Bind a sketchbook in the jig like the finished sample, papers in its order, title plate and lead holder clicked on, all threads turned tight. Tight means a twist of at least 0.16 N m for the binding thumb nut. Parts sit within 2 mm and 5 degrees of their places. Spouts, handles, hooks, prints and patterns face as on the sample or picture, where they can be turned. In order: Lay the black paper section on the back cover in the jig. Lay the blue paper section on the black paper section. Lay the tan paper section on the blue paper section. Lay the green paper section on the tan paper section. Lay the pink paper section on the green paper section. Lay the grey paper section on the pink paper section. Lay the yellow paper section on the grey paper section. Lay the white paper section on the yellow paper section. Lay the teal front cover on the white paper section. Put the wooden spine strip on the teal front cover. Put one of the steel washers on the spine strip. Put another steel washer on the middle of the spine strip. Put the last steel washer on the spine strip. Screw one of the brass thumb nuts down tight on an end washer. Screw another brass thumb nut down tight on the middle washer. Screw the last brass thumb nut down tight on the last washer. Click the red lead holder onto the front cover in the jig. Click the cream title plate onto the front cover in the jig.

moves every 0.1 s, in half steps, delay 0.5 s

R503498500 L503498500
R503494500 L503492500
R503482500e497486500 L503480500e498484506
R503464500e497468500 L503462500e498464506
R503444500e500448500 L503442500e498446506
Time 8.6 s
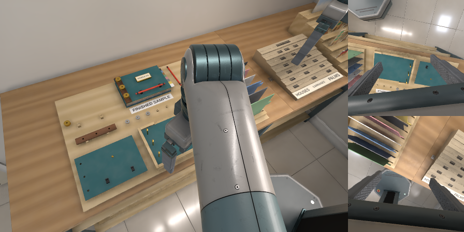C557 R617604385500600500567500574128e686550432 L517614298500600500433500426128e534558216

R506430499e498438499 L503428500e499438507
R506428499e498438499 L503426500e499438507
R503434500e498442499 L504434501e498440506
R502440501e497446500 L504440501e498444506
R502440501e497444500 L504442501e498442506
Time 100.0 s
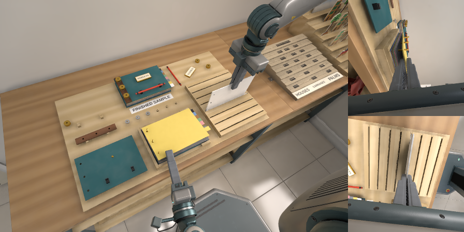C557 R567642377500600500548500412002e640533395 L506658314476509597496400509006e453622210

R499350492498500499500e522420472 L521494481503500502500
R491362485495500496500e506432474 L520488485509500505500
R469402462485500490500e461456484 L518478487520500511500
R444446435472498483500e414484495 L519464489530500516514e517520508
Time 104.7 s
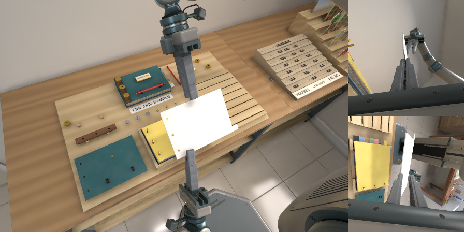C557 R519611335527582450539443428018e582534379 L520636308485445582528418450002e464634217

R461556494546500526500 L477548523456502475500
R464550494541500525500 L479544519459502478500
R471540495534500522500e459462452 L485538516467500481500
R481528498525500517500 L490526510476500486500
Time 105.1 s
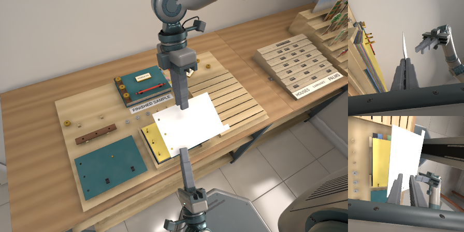C557 R513620335516594471545467417018e579528375 L515644312479469593516405472002e462631213

R491514498
L500506503492500497500
hold
hold
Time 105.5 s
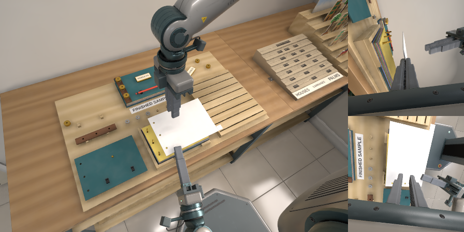C557 R506629334504600494548493412018e573521368 L512651315477493597504400494002e458627212

hold
hold
R508512519500500500482 L498498496
R512530543 L492498494
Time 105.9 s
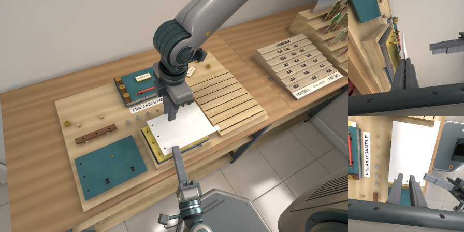C557 R505631334500600500548500412018e571518365 L511653316476500597500400500002e457626212

R517552578 L483500489
R523570603 L477502487
R528582619 L477502487
R529582621 L482502488501500498500
R524568598 L489504491
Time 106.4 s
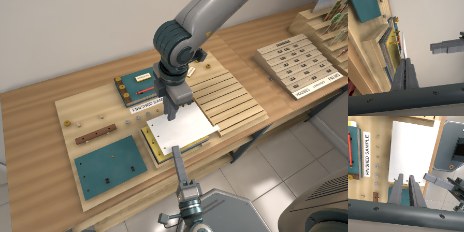C557 R505631335500600500548500412000e571519366 L511653316476500597500400500002e457626212

R519548569 L497506495
R511526537 L500510497
R506510518 L502512497
L503512500
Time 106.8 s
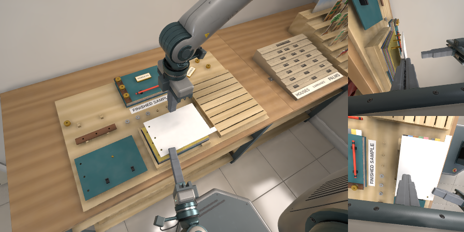C557 R508642350500600500548500412000e577529374 L507654314477500597500400500002e454623210

L503510500
hold
L503502500
R503498500
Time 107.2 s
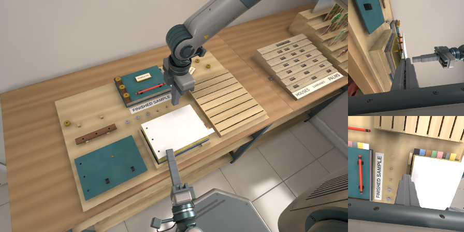C557 R511650361500600500548500412000e580534377 L506655314476500597500400500002e454623209

hold
hold
R503506500 L503498500496500499500
R502518497 L503500500492500497500e491494505
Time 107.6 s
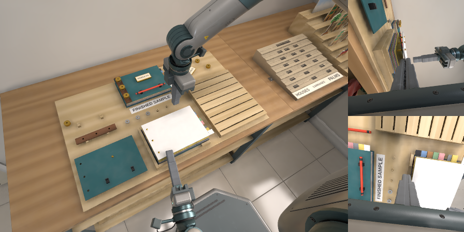C557 R511650361500600500548500412000e580535378 L506657314476500597500400500002e455623209

R502538497 L502500501488500493500e488490506
R502554497 L502500501488500493500
R502566497 L503500500489500494500
R504570495e492570504 L503498500494500498510
R505558497e498564506 L503498500498500499506
R505544497
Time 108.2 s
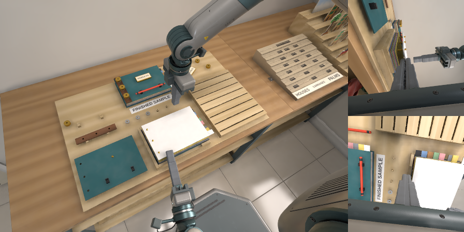C557 R511651361500600500548500412000e579536377 L506657314476503597499400503002e454623210

hold
hold
hold
hold
